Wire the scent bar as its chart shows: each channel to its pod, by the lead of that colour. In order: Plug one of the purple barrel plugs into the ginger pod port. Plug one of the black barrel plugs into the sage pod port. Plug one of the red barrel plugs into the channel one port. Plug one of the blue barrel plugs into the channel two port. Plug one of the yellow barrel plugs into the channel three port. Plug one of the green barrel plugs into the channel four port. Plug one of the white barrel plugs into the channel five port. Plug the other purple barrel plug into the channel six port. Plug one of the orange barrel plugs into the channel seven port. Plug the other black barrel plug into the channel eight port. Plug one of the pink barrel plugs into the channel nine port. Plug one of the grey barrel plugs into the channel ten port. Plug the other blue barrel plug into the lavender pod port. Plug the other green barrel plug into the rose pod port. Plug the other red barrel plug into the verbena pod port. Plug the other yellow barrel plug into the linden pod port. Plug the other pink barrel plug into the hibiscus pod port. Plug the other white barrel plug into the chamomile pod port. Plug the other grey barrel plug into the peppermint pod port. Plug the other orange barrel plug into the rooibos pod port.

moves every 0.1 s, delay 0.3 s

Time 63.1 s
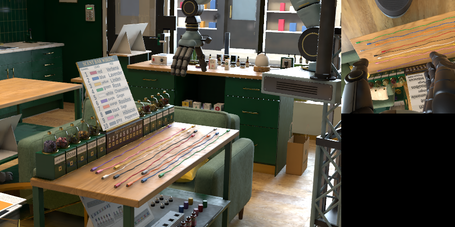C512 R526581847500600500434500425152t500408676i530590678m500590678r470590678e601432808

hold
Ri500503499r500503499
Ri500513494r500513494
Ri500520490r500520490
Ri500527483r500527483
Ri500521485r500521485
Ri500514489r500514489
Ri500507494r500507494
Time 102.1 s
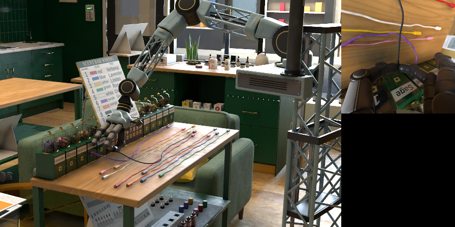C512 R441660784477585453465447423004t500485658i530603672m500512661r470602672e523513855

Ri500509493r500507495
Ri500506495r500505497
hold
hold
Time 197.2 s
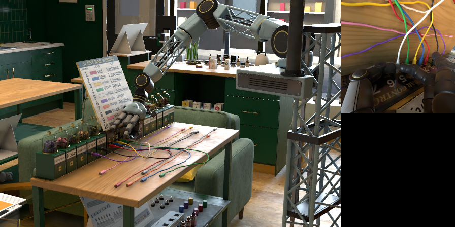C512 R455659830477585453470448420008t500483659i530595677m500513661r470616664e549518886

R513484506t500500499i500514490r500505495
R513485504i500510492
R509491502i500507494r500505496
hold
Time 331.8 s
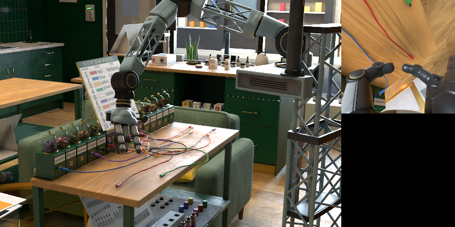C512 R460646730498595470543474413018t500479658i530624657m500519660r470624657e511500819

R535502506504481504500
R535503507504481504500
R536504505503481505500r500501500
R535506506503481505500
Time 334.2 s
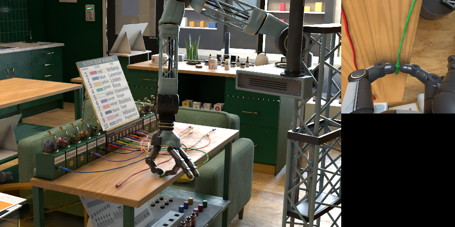C512 R498669735498598480590493457009t500483656i530623657m500515659r470625657e511494793

R501503500t500497503
hold
Rt500496504
Rt500501503m500498501
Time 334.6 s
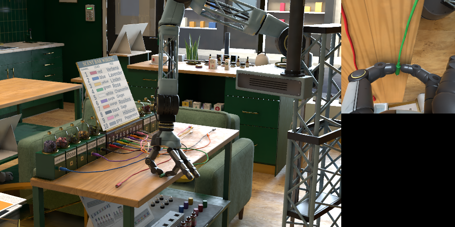C512 R498670736497598480590494457009t500483656i530625657m500516659r470625657e510495794

Rt500503502m500496501
R500504500
Rt500501500m500496498
Rt500506497i500496503m500487493r500496503
Rt500511493i500493506m500479486r500493506
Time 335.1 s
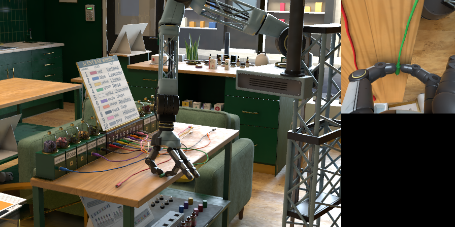C512 R498669736497598480590494457007t500485657i530625657m500514660r470625657e510495794

Rt500513493i500493506m500477485r500493506
Rt500513493i500492506m500477485r500492506
Ri500492506r500492506
Ri500492506m500477486r500492506
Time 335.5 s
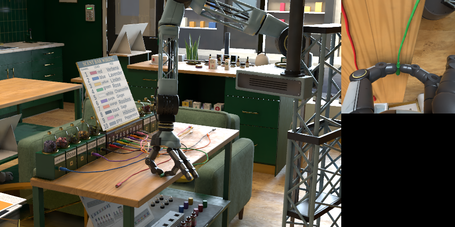C512 R498670736497598480590494457004t500486656i530620661m500513659r470620661e510495794

Ri500492505r500492505
Ri500492505r500492505
R502501499t500513493i500493504
R502498499i500493504r500494503
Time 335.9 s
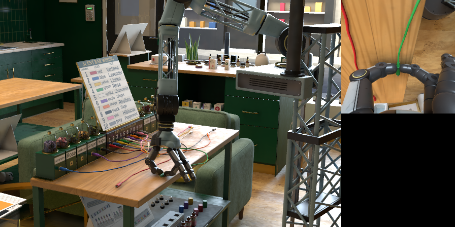C512 R497670736497598480590494457004t500486656i530611668m500513659r470611668e510495794

R502494500
R501489501t500512493i500495502m500479487r500495502
R501486501t500509495i500495502m500484491r500494503
R500483500t500506497i500494502m500489494r500493503
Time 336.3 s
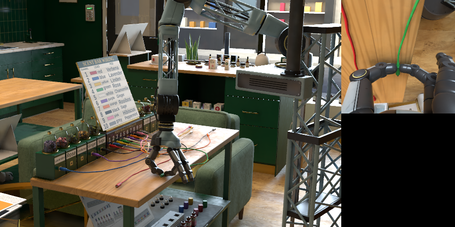C512 R498669735497598480590494457003t500486656i530603673m500512659r470604672e510495794

R501483499i500495502m500490495
R501483500t500506497
R501488501i500499500
hold
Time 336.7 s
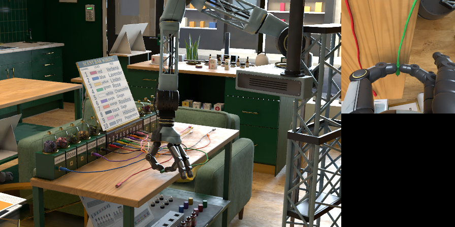C512 R498663735497598480590493457004t500485657i530595676m500512659r470595676e513490797

R500499500i500501500r500501500
hold
hold
R495490502499504499500
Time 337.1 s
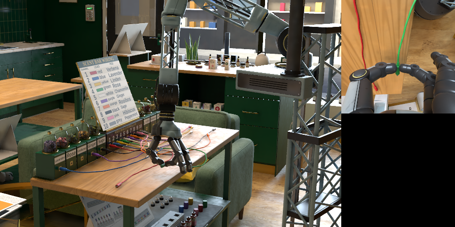C512 R498659736498598480590493457004t500485657i530593677m500512660r470593677e514488800

R488480502499508498500
R480474503498513496500t500507496m500489494
R476476503497516495500t500506496m500490494
R471481502497519494500t500508496m500488493
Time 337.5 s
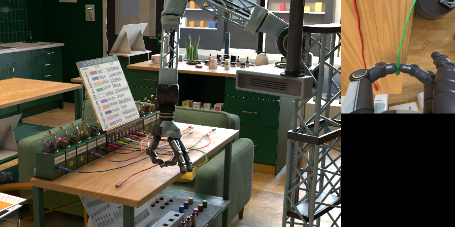C512 R497657736498598479588492454004t500485657i530594677m500512660r470594677e515487804

R468486501497520494500t500509495i500501499m500485492
R467491500496519494500t500511494m500483490
R466494500495519495500t500512493m500481488
R465497500495519496500t500514491m500479486
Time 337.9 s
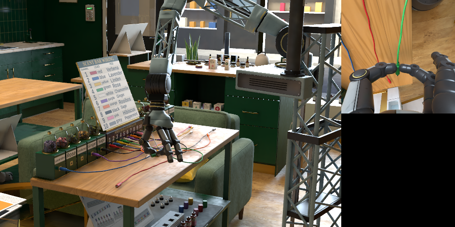C512 R486648737499597477575485435004t500485657i530594677m500512659r470594677e516489817

R465499499495520496500m500477485
R466500499495520496500t500516491m500476485
R466501500495520497500
R465500500494519498500
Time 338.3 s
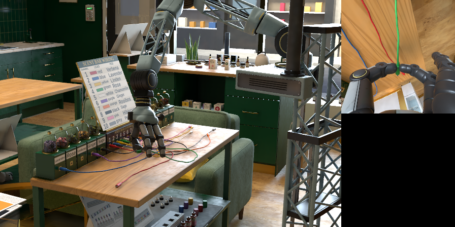C512 R472646736499596471554476419003t500486657i530595676m500512660r470594677e515496824

R466501499494519498500
R466501500494519498500
R466501499494519499500
R466502499494520499500
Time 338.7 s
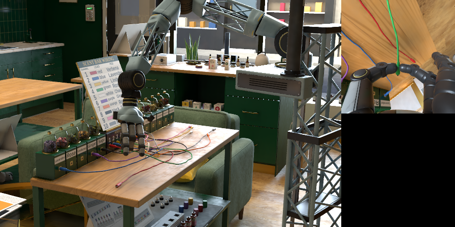C512 R458646736495594465528468410003t500486657i530595676m500513660r470594677e513501826

R466503499494520500500
R467506499493519500500
R468509500493519501500
R469512501493520501500
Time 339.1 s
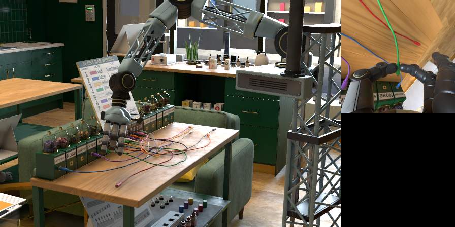C512 R444647735488591460502460408003t500486657i530595676m500513660r470594677e511506825

R469514500494519501500
R470518500495517502500
R470521501496515502500
R476520500497511502500
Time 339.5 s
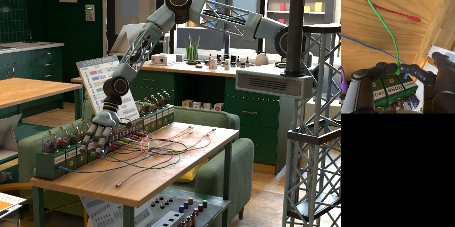C512 R433650735478587457480453414003t500486657i530595676m500513660r470594677e509510823

R482517501
R491509500
R497503501500501501500t500514490i500499501m500477485
R500499500t500510493i500497502m500482489r500498501
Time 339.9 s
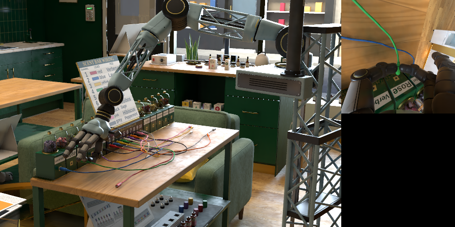C512 R420659735468584457463447424003t500486657i530595676m500513660r470594677e506519816

Rt500507495i500495502m500487493r500497501
Ri500498501m500488494r500498500
Ri500516492r500515492
Ri500516492r500516492
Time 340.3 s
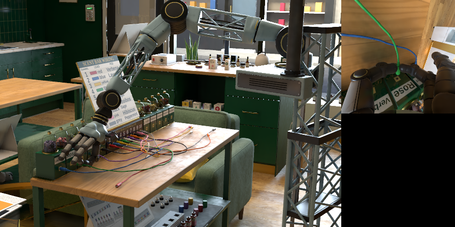C512 R418660735467584457463447424003t500486657i530593677m500513660r470594677e505520816

Ri500515491r500515492
Ri500515490r500515490
Ri500514490r500514490
Ri500513490r500514489
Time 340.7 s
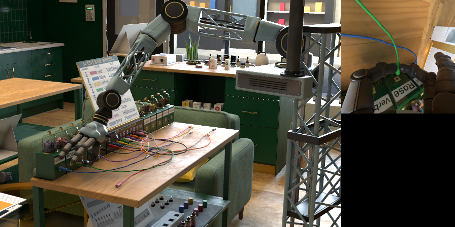C512 R418660735467584457463447424003t500486657i530603672m500513660r470604672e506520816

Ri500510492r500510492
hold
hold
hold
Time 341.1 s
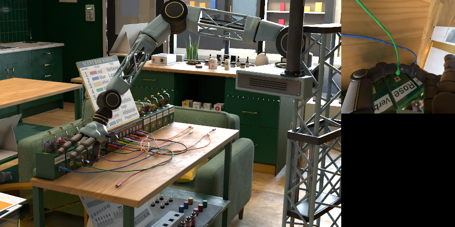C512 R418660735467584457463447424003t500486657i530621660m500513660r470622659e505520816

R496500502501499499500
R492501504501499498500
R491501504501499498500
R495501503
